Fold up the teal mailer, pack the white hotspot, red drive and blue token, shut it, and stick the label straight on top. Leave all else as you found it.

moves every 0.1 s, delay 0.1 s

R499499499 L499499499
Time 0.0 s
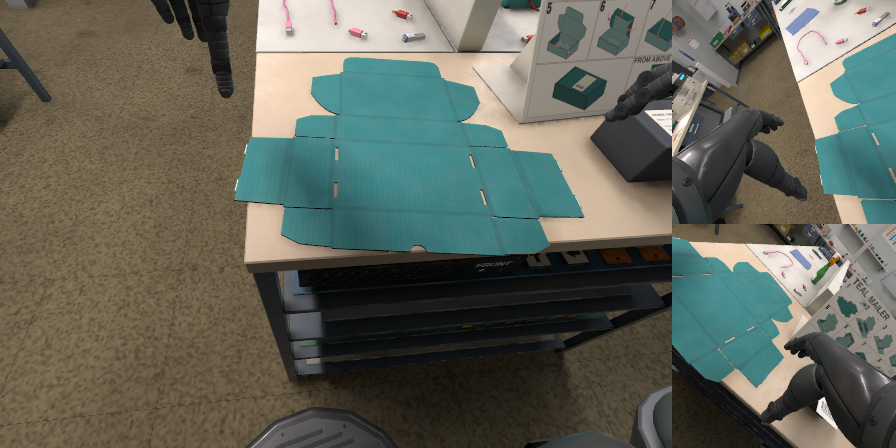C555 R592556319500600500468500595096t515488623i521606624m504606625r487607622l472604602e626514223 L471548338500600500532500405096t515512623i521394624m504394625r487393622l472396602e413522275 E482545

R499497499 L499496499
R500491498e507502501 L500490498e503501502
R500483498501500500500e511499502 L500483497501500500500e505499502
R500477498e512492503 L500477497e507494500
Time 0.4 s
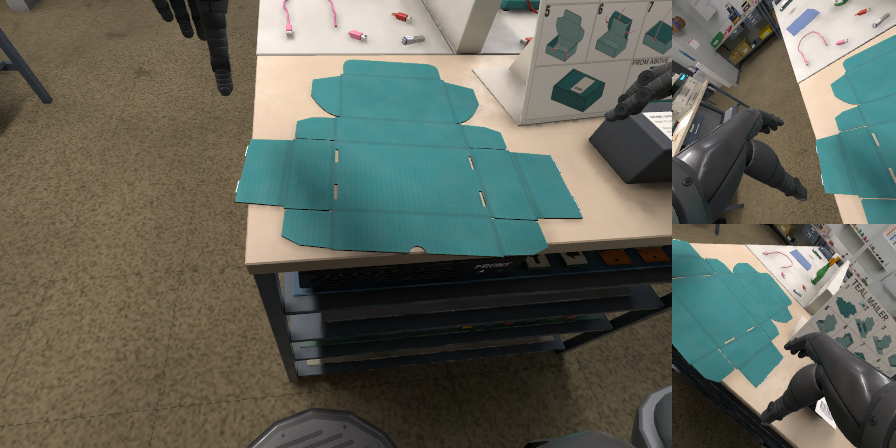C555 R592555320500600500468500595096t515488623i521606624m504606625r487607622l472604602e627517225 L470548339500600500532500405096t515512623i521394624m504394625r487393622l472396602e413525277 E482545

R499473497e511487504 L499473498e508490499
R499470498e510484505 L499470499e509486499
R499473499e508483505 L499474499e508485498
R499478500e507483504 L499478499e507486497
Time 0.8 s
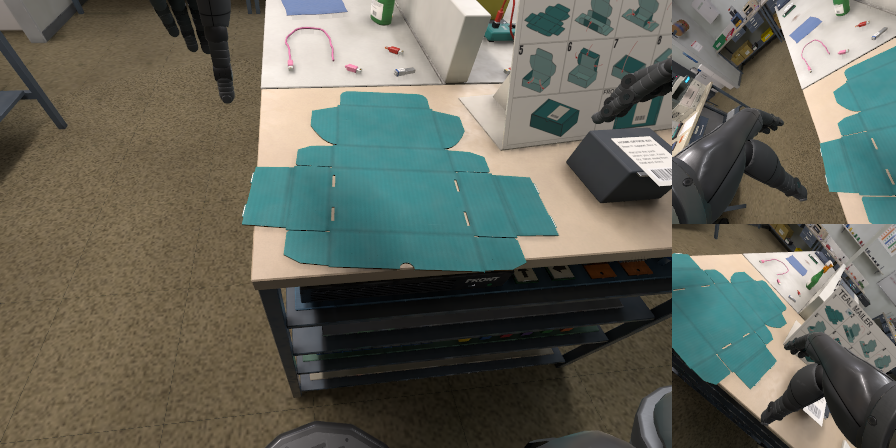C552 R590556326500600501468499595096t515488623i521606624m504606625r487607622l472604602e629522233 L468547345500600501532501405096t515512623i521394624m504394625r487393622l472396602e414531282 E482545

R499478500e506482503 L499479500e506485497
R499477500e506482504 L499478500e507484497
R499477500e505481503 L499478500e506484497
R498477500e505482504 L499478500e506484498
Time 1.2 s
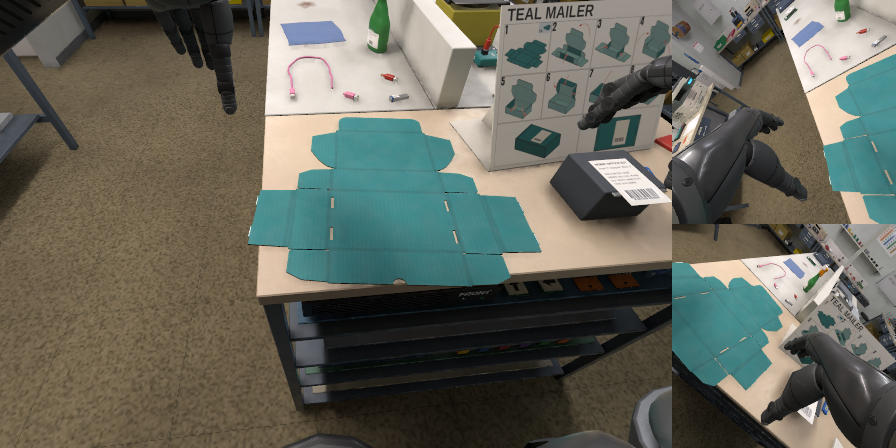C550 R588557331500600501468499595096t515488623i521606624m504606625r487607622l472604602e630525240 L466549350500600500532500405096t515512623i521394624m504394625r487393622l472396602e415535285 E482545

R499478500e504482503 L499479500e506485498
R499479500e504483503 L499480500e506486499
R499479500e504482503 L499480500e506486499
R498478500e504481503 L499479500e507485499
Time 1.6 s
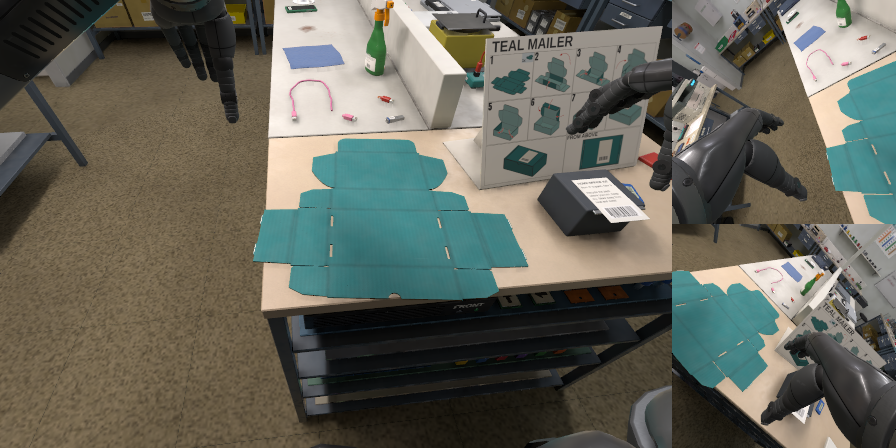C548 R587559335500600501468499595096t515488623i521606624m504606625r487607622l472604602e630528245 L465551353500600500532500405096t515512623i521394624m504394625r487393622l472396602e415539288 E482545

R498477501e503480504 L498478500e507486500
R498479501e503481503 L498481500e507489501
R499484500e503482502 L498486501e507492501
R499491500499500500500e502489501 L499492501e507499502
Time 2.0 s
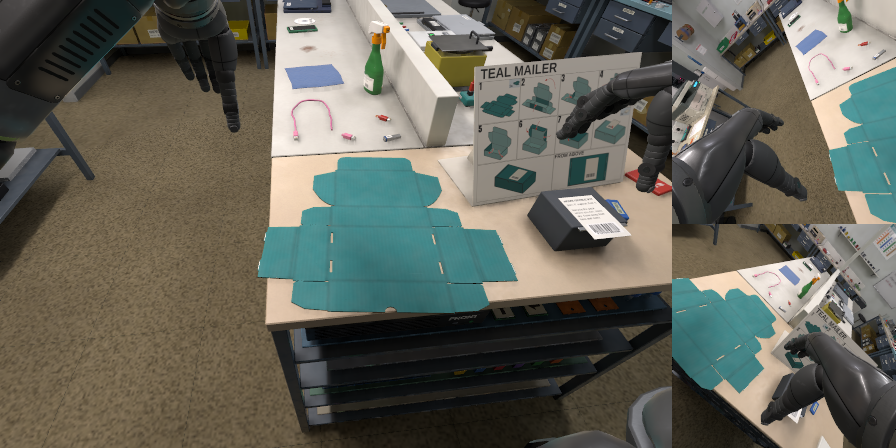C547 R585561338500600501468499595096t515488623i521606624m504606625r487607622l472604602e630530249 L464553357500600500532500405096t515512623i521394624m504394625r487393622l472396602e417544291 E482545

R499497500 L499497500499500500500e506505502
Le505504502
Re500501500 L499498499500500500500e502499501
L499498499
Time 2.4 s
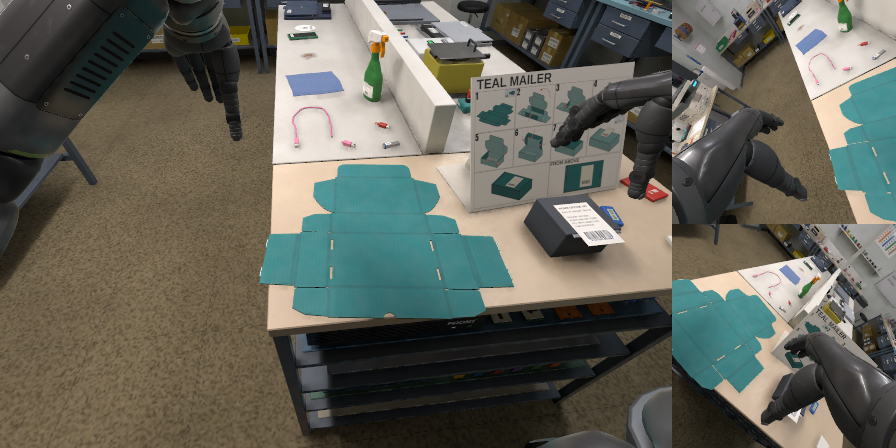C546 R585563339500600500468500595096t515488623i521606624m504606625r487607622l472604602e630530249 L464555357500600500532500405096t515512623i521394624m504394625r487393622l472396602e418547292 E482545

hold
B500499499
B500495491
B499487475
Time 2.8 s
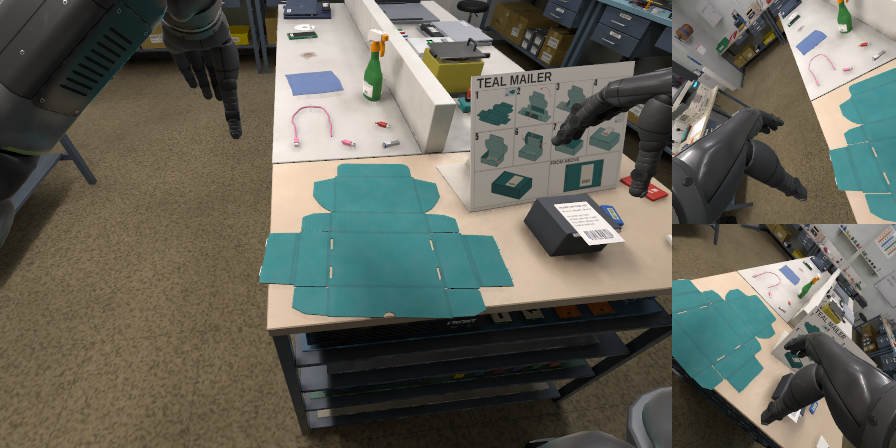C547 R585562339500600500468500595096t515488623i521606624m504606625r487607622l472604602e631530249 L464554357500600500532500405096t515512623i521394624m504394625r487393622l472396602e419547292 E482545

B499478457
B498470442
B498466435
B497464433
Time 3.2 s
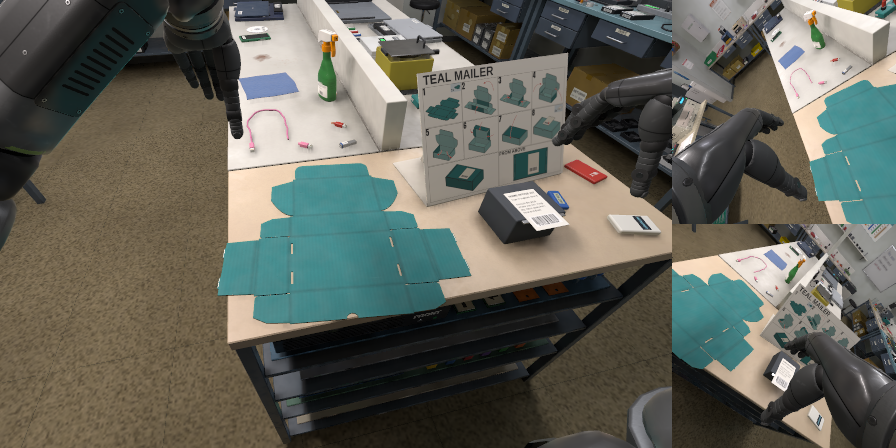C547 R586562339500600500468500595096t515488623i521606624m504606625r487607622l472604602e631530249 L464554357500600500532500405096t515512623i521394624m504394625r487393622l472396602e419547291 E482545

R499498498 B497466436
B498472445
B499480460
B499489477
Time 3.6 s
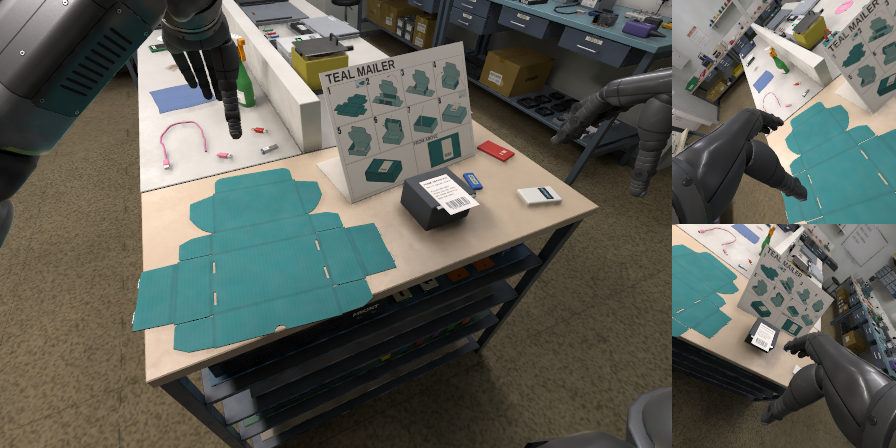C547 R584562338499600500468500595096t515488623i521606624m504606625r487607622l472604602e629530249 L463554357499600500532500405096t515512623i521394624m504394625r487393622l472396602e416547291 E482545

R495498499500500499500
hold
hold
hold
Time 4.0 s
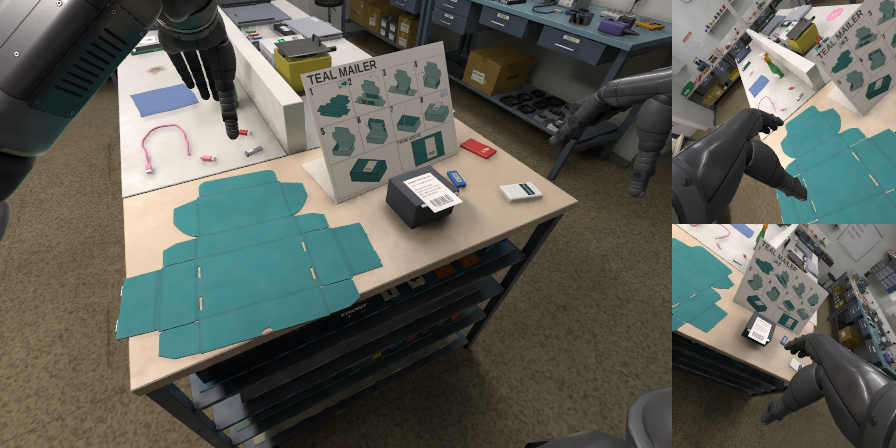C546 R585561338500600500468500595096t515488623i521606624m504606625r487607622l472604602e631530250 L463554357500600500532500405096t515512623i521394624m504394625r487393622l472396602e418547292 E482545

hold
hold
hold
hold
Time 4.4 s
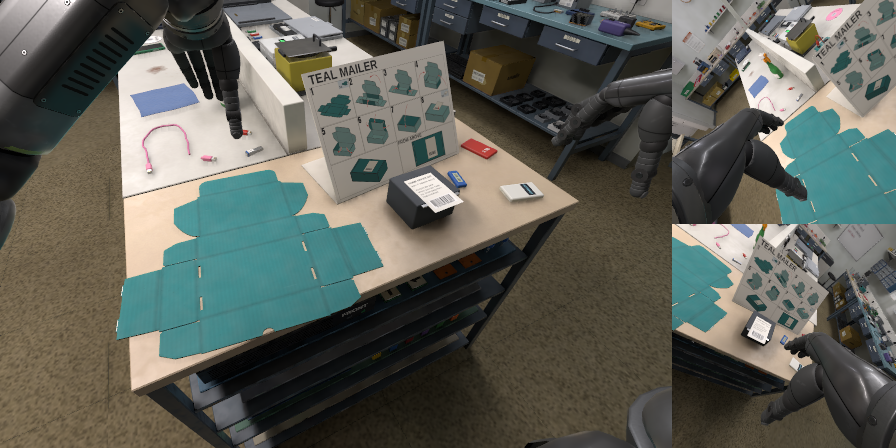C547 R585562338500600500468500595096t515488623i521606624m504606625r487607622l472604602e630530249 L464554357500600500532500405096t515512623i521394624m504394625r487393622l472396602e418546292 E482545

R497498499
hold
E502500
E518503
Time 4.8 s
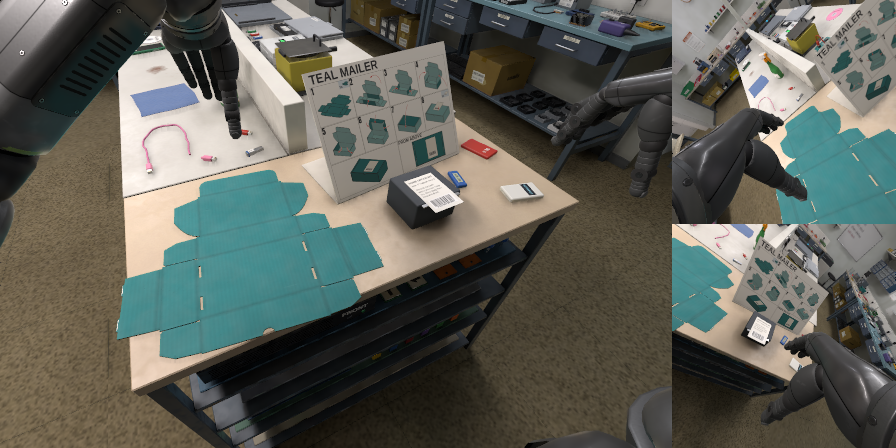C547 R585562338500600500468500595096t515488623i521606624m504606625r487607622l472604602e631530249 L464554357500600500532500405096t515512623i521394624m504394625r487393622l472396602e418547292 E482545

E544507
E567511
E571512
E553509
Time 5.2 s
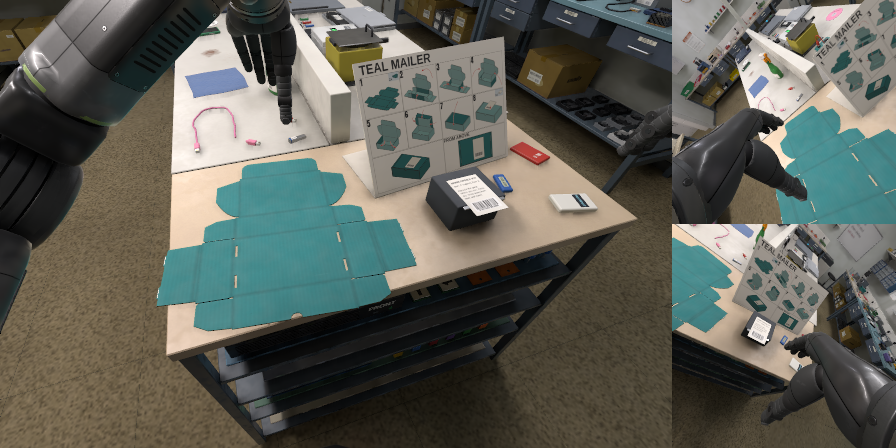C549 R607561318500600500489500599096t515488623i521606624m504606625r487607622l472604602e632529221 L492554362500600500511500401096t515512623i521394624m504394625r487393622l472396602e433546308 E494547

hold
hold
hold
hold
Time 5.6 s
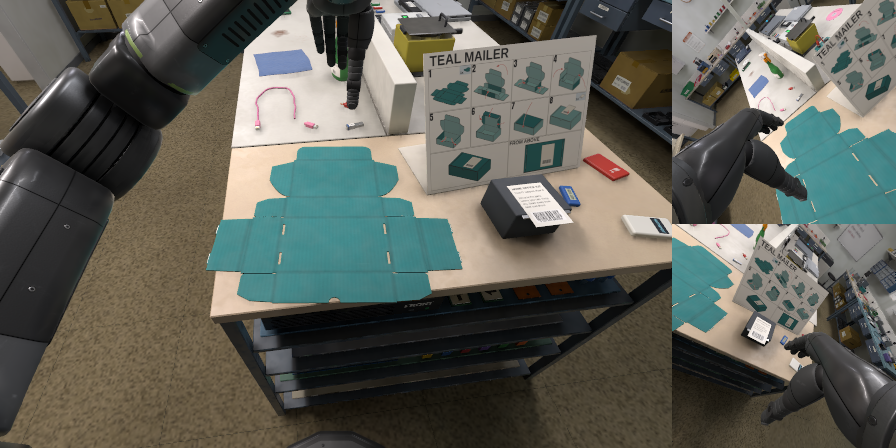C550 R615561307500600500499500600096t515488623i521606624m504606625r487607622l472604602e630529208 L506553363500600500501500400096t515512623i521394624m504394625r487393622l472396602e442545315 E500548

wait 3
Li499500500m500505500r500501500
Li497500500m500529496r500518501l500505503
Li496500500m501554477r501548490l503533506
Li495500500m502553460r502563461l507560489
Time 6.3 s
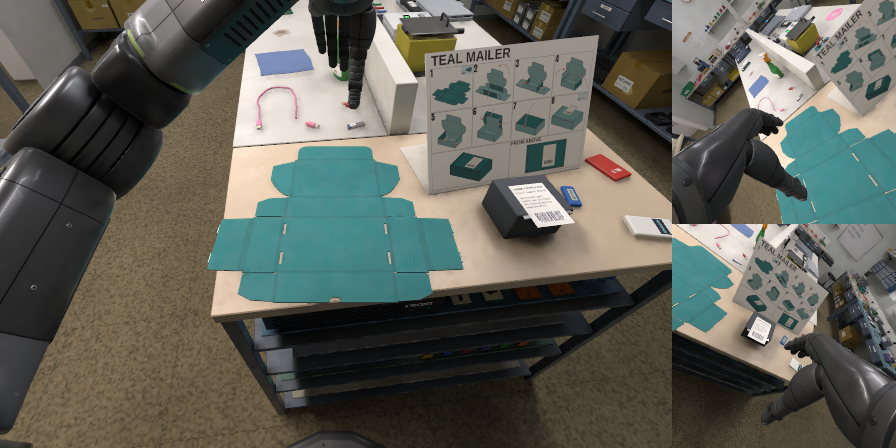C550 R615561307500600500499500600096t515488623i521606624m504606625r487607622l472604602e630529208 L506553363500600500501500400088t515512623i518394624m504424620r488414622l472405607e442545315 E500548

Lm502533455r502545449l507558460
Lm501511470r501520459l502531454
Ll501506468
Lr501501496l501500491
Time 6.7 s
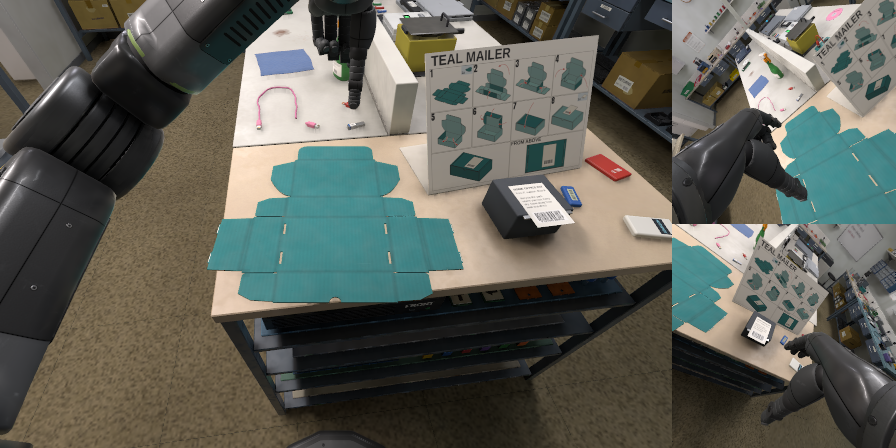C550 R615561307500600500499500600096t515488623i521606624m504606625r487607622l472604602e630529208 L506553363500600500501500400072t515512623i515395624m506456575r489460571l478461564e442545315 E500548

Lr501499495l501500496
hold
Ri498500500m500487500r500495501 Ll500500498
Ri496500500m500461491r500472499l501485506 Ll500500499
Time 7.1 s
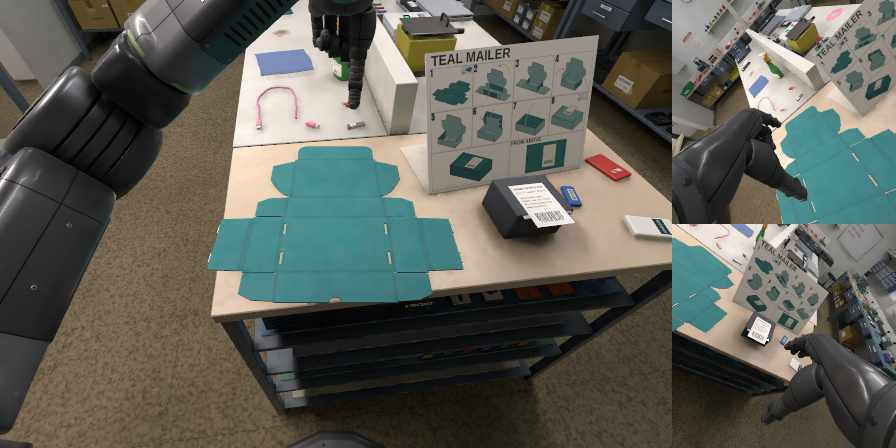C550 R615561307500600500499500600096t515488623i521606624m504604625r487606622l472604602e630529208 L506553363500600500501500400072t515512623i515395624m506456575r490459566l479461560e442545315 E500548

Ri495500500m501443468r501440477l505454502
Rm502453453r502441452l507436478
Ri498500500m502476459r504465447l506452454
Rm501494478r502491466l504479458
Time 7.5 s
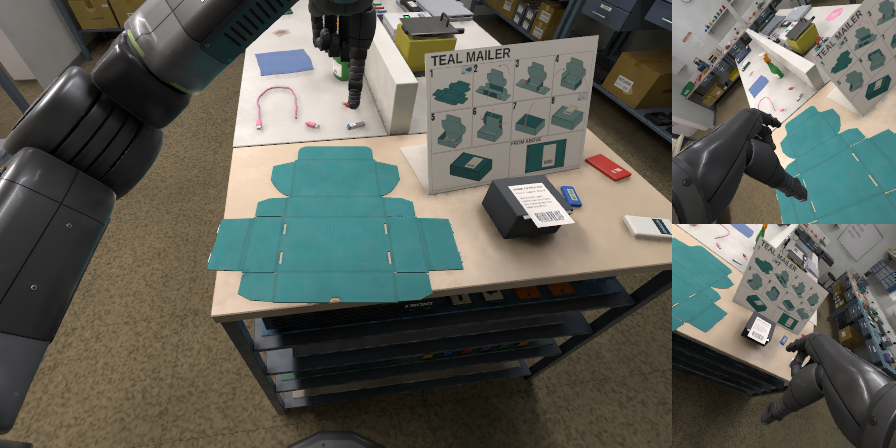C550 R615561307500600500499500600072t515488623i516604624m506545582r490540579l478540584e630529208 L506553363500600500501500400072t515512623i515395624m506456575r490459566l479461560e442545315 E500548

Rl501499479
Rr500500497l500502494
Rt500501500i500499500l501501496 Lt500499500i500505501
R488506509500495500500t500506502i499494502 L492508501500505500500t500494502i500512502e489504500
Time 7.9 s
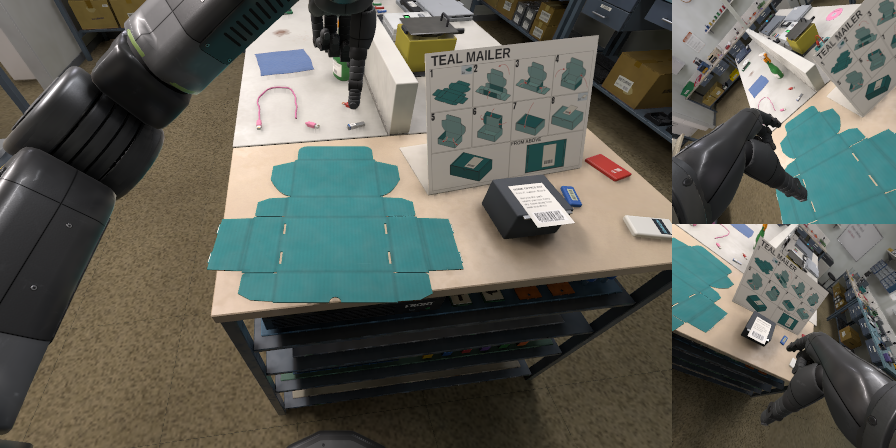C550 R615561307500600500499500600071t515488623i516605624m506544575r490540567l478539562e630529208 L506553363500600500501500400071t515512623i515396624m506456575r490459566l479461560e442545315 E500548

R473516522501489500500t500512501i499489501 L482519503501511499500t500489501i500517497e472515499
R461524533501484501500t500514500i500485499 L474528506501516499500t500486501i500514494e461523497
R459525536501483501500t500512498i500488496 L473530506501517499500t500488498i500512487e464529495
R459525535501483501500t500509493i500490489 L474531506501517499500t500491493i501510485e466528493
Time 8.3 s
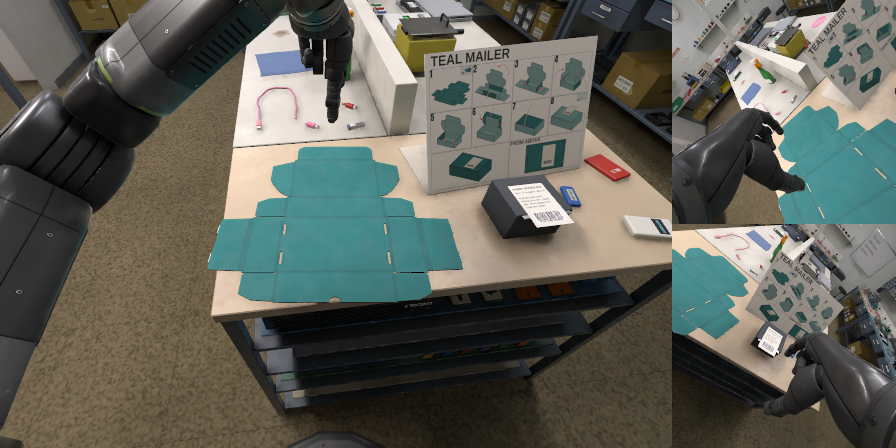C550 R603569318499600501481499598049t515503624i515589624m506544575r490540566l479539560e636536223 L498563364501600501482501402047t515498624i515416618m506456575r490459566l479461560e429553314 E500548

R461525534502483500500t500510487i501489484 L475530505501517499500t500490487i500504493
R461524533502483500500t501510485i501491487 L475529504501517499500t500489485i500503495
R461524533501483501500t500505491i501497493 L475528503501517499500t499495491i500501498
R460524534501483501500t499502497i499501500e487552558 L474529504501517499500t500496494
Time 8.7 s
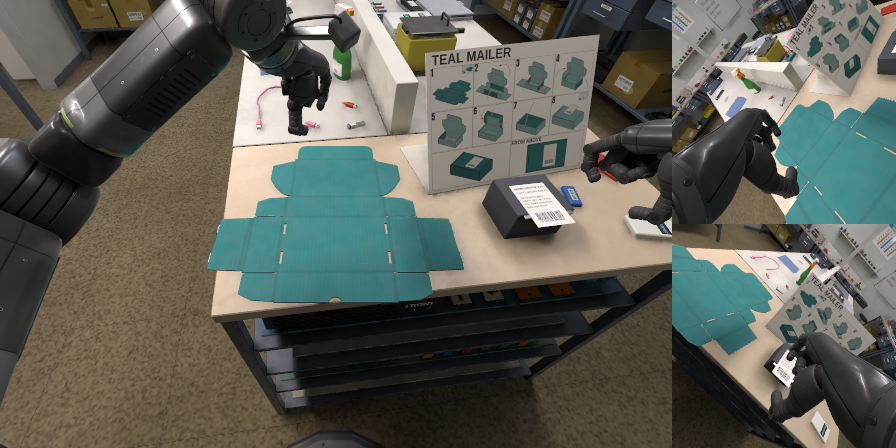C550 R587579331498600502458498591031t516514609i516577608m506544575r490540566l479539560e637558247 L488575366502600502459503409031t516485610i516422608m506456575r490459566l479461560e416564309 E500548

R459525534502483501500t499505499i500497500m500500498r500500499l500500499e482541552 L473529505501517499500t500498500i500502500m500500499
R459524533502483500500t500502497i500499499m500500499l500500499 L473529504501517499500t500500499i500500499
R460524532501483500500t501504499i501495498m500500499 L474529504501517499500t500499499i500500499
R461524533501483501500t501499498i500501499 L474529504501518499500i500499500
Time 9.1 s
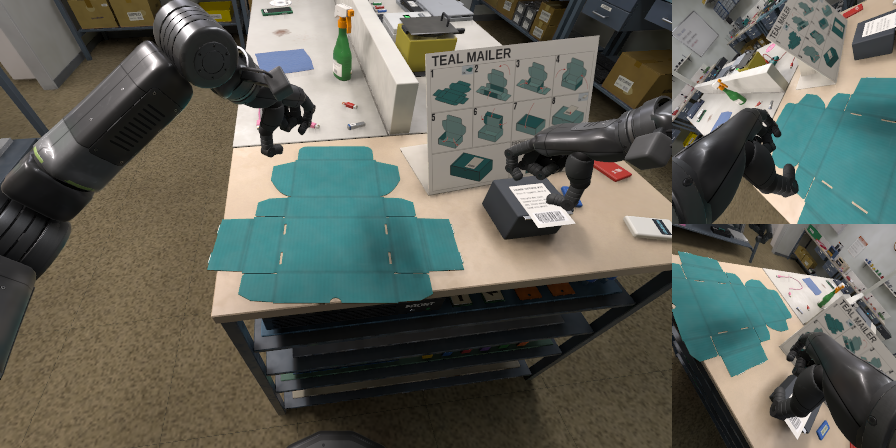C550 R572590345496600502437496578028t516517607i516576608m506544573r490540566l479539559e629573267 L478587368504600503438505421030t515484608i516423607m506456574r490459566l479461560e406572303 E500548

R461524533502483501500m500500501r500500501l500500501 L474529504501518499500
R461524532502483501500 L474529504501517499500
R461524532502484501500 L475528504501517499500
R461525533502484501500 L475529504502517500500
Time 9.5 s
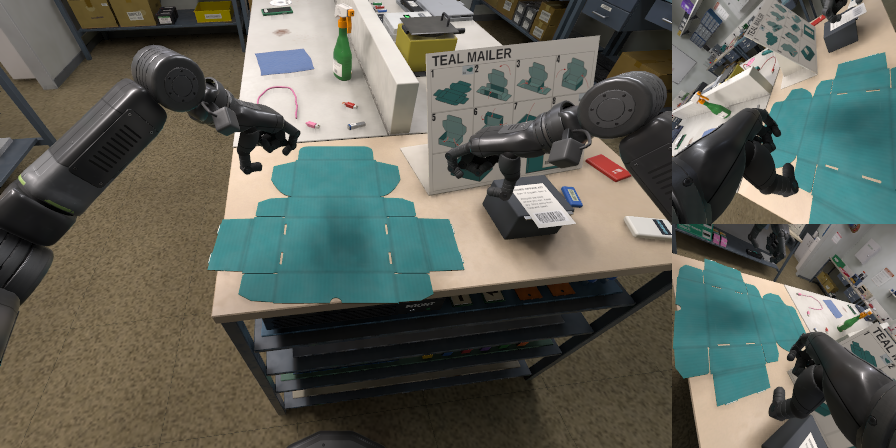C550 R556600359494600502421494561029t516517607i516577607m506544574r490540566l478539560e615582283 L468599370506600503421506439029t515483607i516422608m506456574r490459566l479461560e401578297 E500548

R461525533502483500500 L475531505502517500500
R466528533502483500500 L477535509501516500500
R474533533502485500500 L480538513500515499500
R487541532501487501500 L486541517501514500500
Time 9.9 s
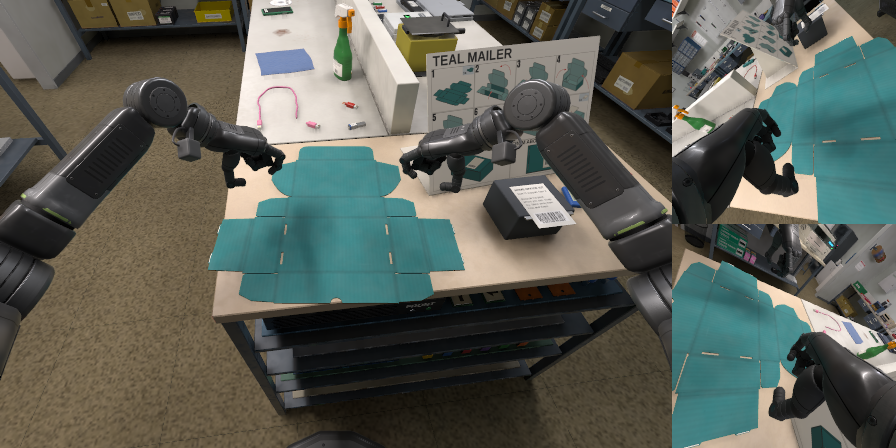C550 R542612373493600503409493541029t516517607i516577607m506544574r490540566l478539560e599585296 L460614374507600503410508458029t515483607i516422608m506456574r490459566l479461560e403583296 E500548

R498545529501488500500 L491541520501511500500
R504534519501492500500 L496529515501507500500
R504515507 L499512506
L500501500501501501500
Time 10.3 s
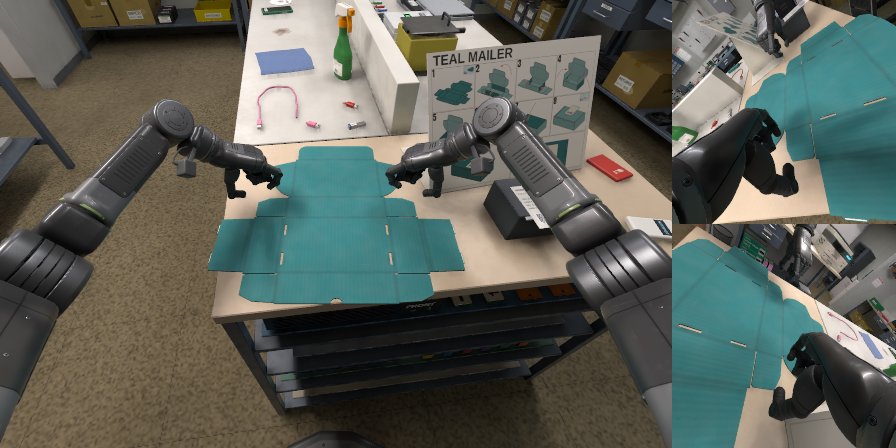C550 R542626381492600502405492530029t516517607i516577607m506544574r490540566l478539560e588586301 L457626380508600502406509468029t515483607i516422608m506456574r490459566l479461560e410584299 E500548

hold
hold
R500500500
L500499500
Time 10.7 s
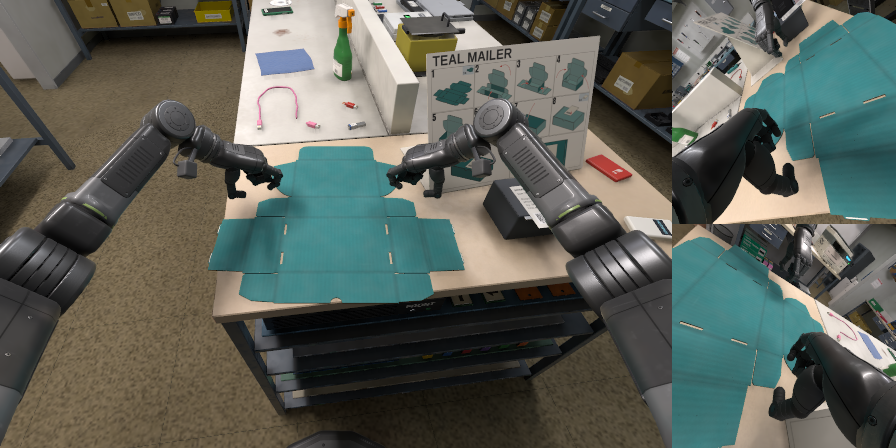C550 R542626381493600502405492530029t516517607i516577607m506544574r490540566l478539560e588586301 L457626380508600503405508468029t515483607i516422608m506456574r490459566l479461560e410584300 E500548

L500498500
hold
hold
hold
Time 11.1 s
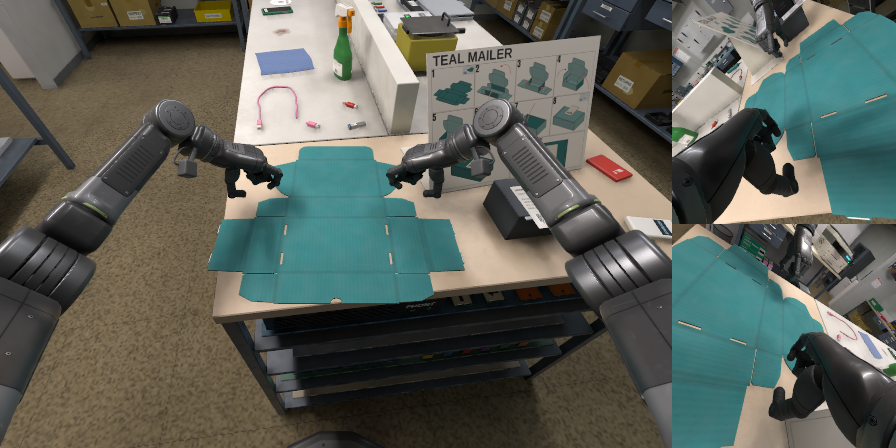C550 R542626381493600502405492530029t516517607i516577607m506544574r490540566l478539560e588586301 L457626380508600503405508468029t515483607i516422608m506456574r490459566l479461560e410584300 E500548

hold
R499509498 L503509498
R498519497 L507519498
R498522496 L507521498
R499515498 L504515499
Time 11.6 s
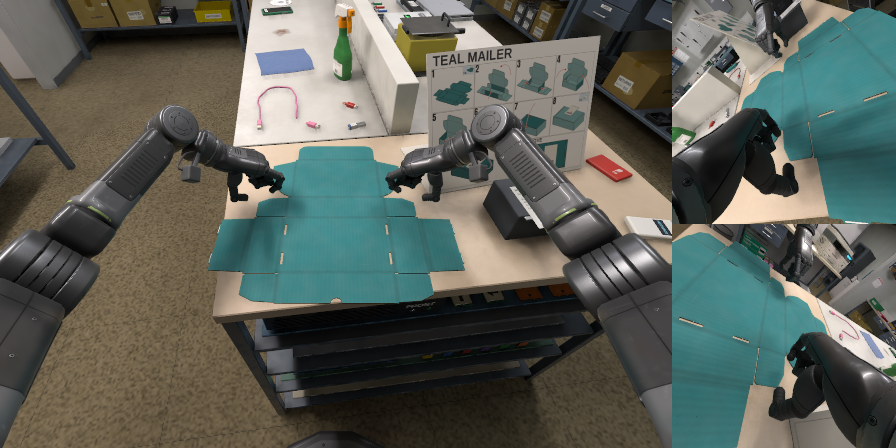C550 R541631380493600502405492530029t516517607i516577607m506544574r490540566l478539560e587589301 L459631380508600503405508468029t515483607i516422608m506456574r490459566l479461560e412587300 E500548

R500511498 L501512498
R500509499 L501509498
R500505499 L500505499
hold
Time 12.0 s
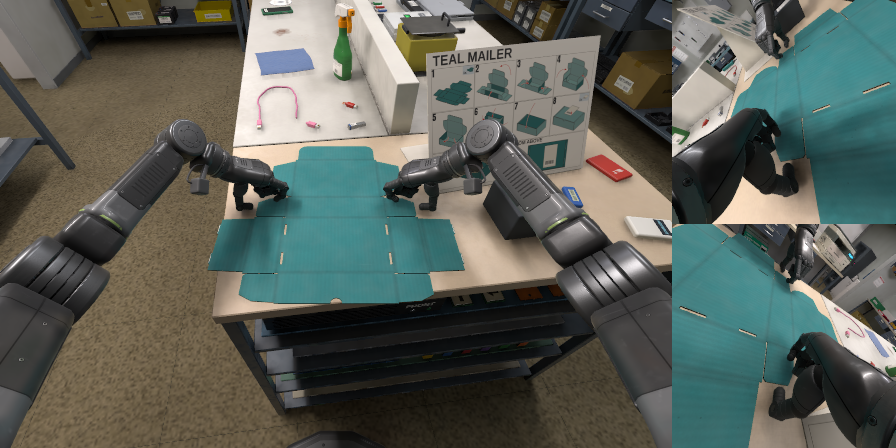C550 R541636380493600502405492530029t516517607i516577607m506544574r490540566l478539560e586590300 L459636380508600503405508468029t515483607i516422608m506456574r490459566l479461560e413588299 E500548

L500499499
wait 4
R500498498 L500498498
R500497498
hold
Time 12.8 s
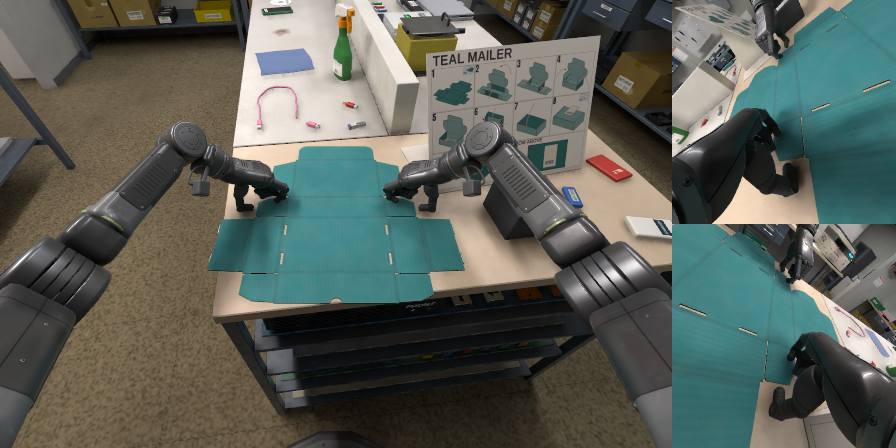C550 R541636380493600502405492530029t516517607i516577607m506544574r490540566l478539560e587590300 L459636380508600503405508468029t516483607i516422608m506456574r490459566l479461560e413588299 E500548

L500499498
hold
hold
R500501499 L500500499
R500502499 L500502499
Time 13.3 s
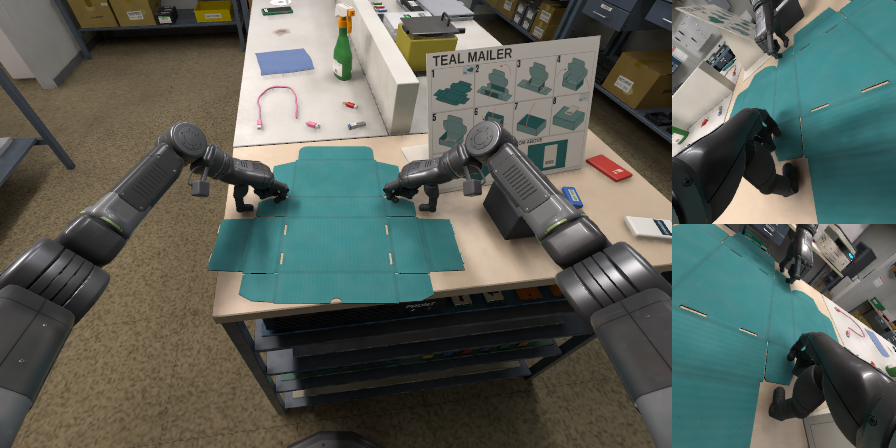C550 R541636380493600502405492530029t516517607i516577607m506544574r490540566l478539560e587590300 L459636380508600503405508468029t516483607i516422608m506456574r490459566l479461560e413589299 E500548

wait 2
Lt501500500
hold
R500501499 L500502499
R500503499 L500504499
R500504499t499500500 L501505498t501501500
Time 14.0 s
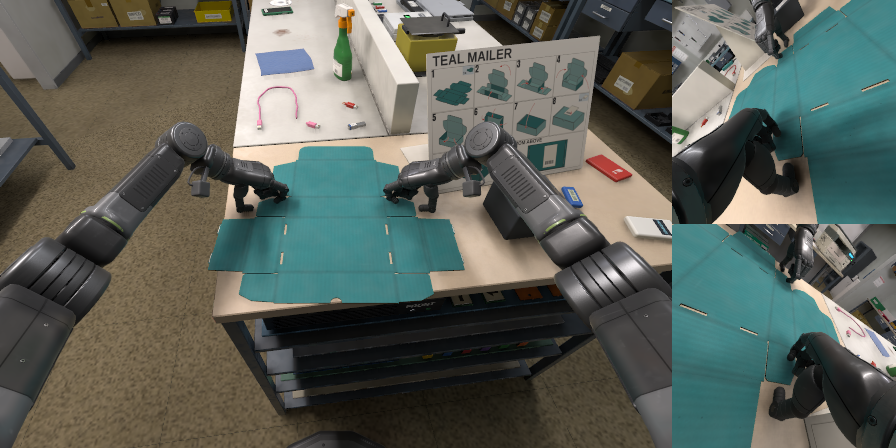C550 R541636380493600503405492530029t516517607i516577607m506544574r490540566l478539560e586590300 L459636380507600503405508468029t516483607i516422608m506456574r490459566l479461560e413589300 E500548

hold
hold
Rt500499500
hold
R499503499 L501504499
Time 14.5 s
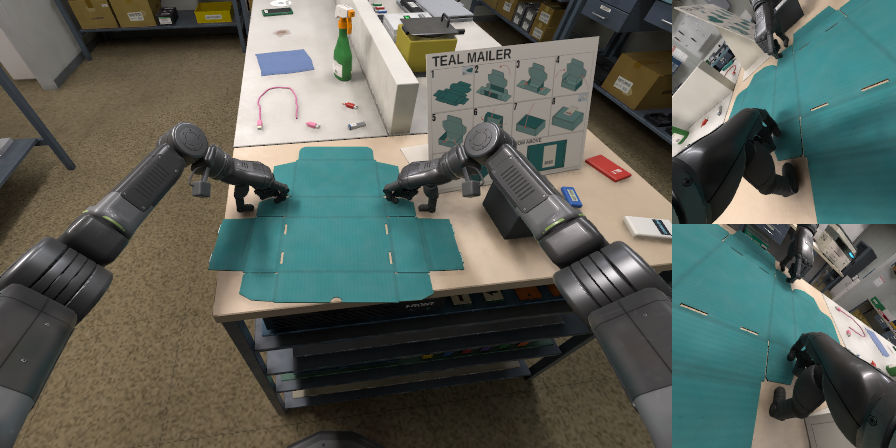C550 R541637381493600503405493530028t516517607i516577607m506544574r490540566l478539560e586590301 L459637380507600503405508468029t515483607i516422608m506456574r490459566l479461560e414589300 E500548

R498500499 L502501499
R496498499 L504498499
R494497499t500499500 L506498498
R493497498 L507498498
R493498498 L507499498
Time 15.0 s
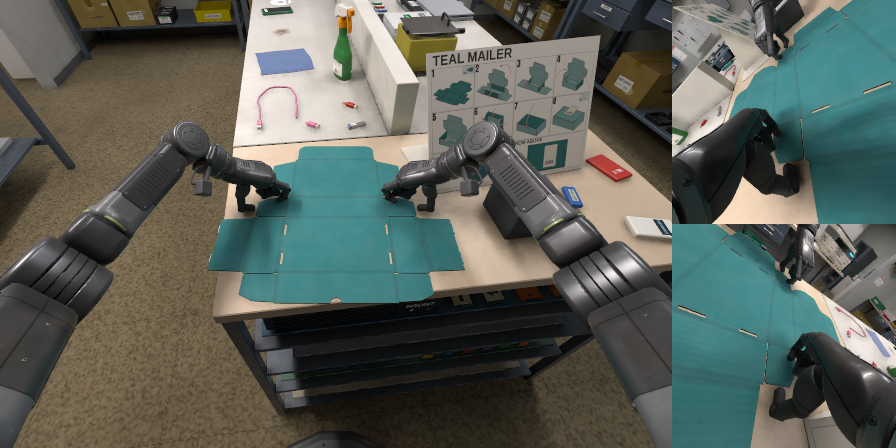C550 R540636380493600502405493530029t516516607i516577607m506544574r490540566l478539560e586590300 L461636380507600502405508468030t517484607i516422608m506456574r490459566l479461560e414589299 E500548

R493498498t500501500 L507498498
R494496499 L506496498t500499500
R495493499 L505494499
R495491499 L505491499t501497499
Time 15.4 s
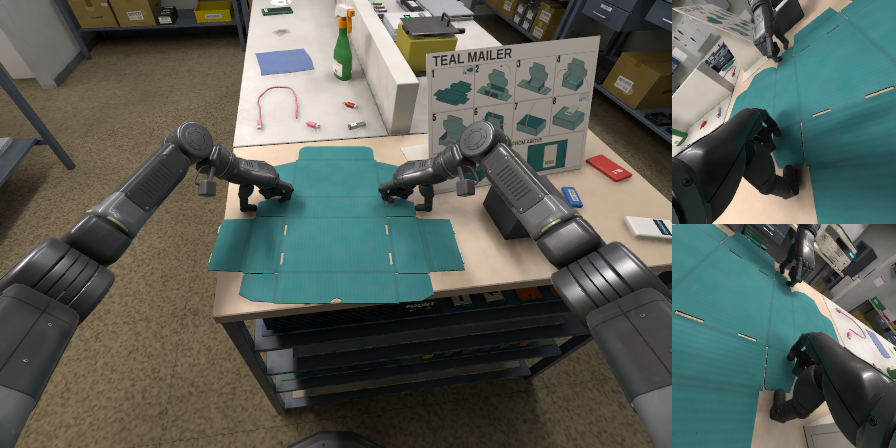C550 R539636380493600502405493530031t514514608i516577607m506544574r490540566l478539560e586590300 L462636380507600503405507468032t515486608i516422608m506456574r490459566l479461560e414589300 E500548

R494489499t502503498 L505489499t501496498e499494503
R493488499 L506488499
R492487499t503504497 L508487499t502495497
R490485499t503505497e500494503 L511485499
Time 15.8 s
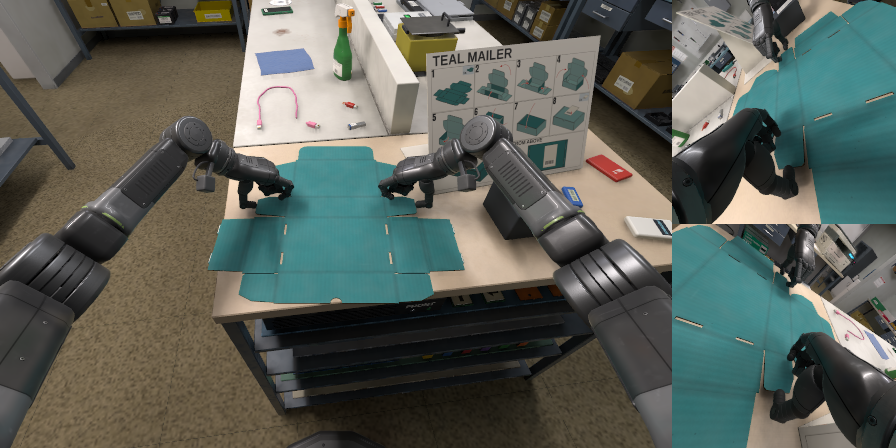C550 R538632380493600502405493530031t515514608i516577607m506544574r490540566l478539560e586589301 L462632380507600503405507468032t515486608i516422608m506456574r490459566l479461560e413587300 E500548

R490485498e501494503 L510485499t502495497
R501493498501501503500 L500492499501500497500t502495497
R513505499501500505500t503504498 L488503499501500495500t503495497
R516517499501500506500 L485516499501500494500
